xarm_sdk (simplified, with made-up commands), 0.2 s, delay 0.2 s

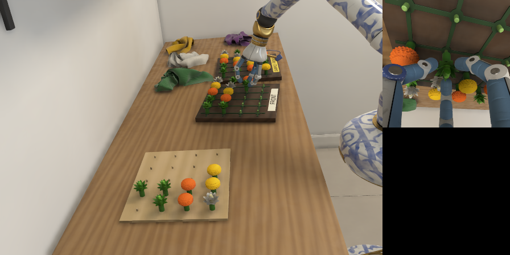R 471 -468 72, 33 0 -94, 40 90 15, 29, tips 0 -22 146, 19 11 146, -20 12 146. Base. Camera 469 1045 663, 14 -88 -45, -99 -10 -11
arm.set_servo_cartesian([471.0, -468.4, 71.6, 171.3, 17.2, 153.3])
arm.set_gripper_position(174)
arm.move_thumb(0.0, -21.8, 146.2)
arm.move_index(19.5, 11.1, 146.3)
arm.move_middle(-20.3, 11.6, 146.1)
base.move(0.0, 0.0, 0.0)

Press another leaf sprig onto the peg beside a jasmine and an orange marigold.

arm.set_servo_cartesian([470.8, -468.5, 66.6, 171.3, 17.2, 153.2])
arm.set_gripper_position(87)
arm.move_thumb(0.0, -10.4, 141.2)
arm.move_index(5.5, 2.1, 139.3)
arm.move_middle(-6.1, 3.6, 139.0)
base.move(0.1, 0.2, 0.0)
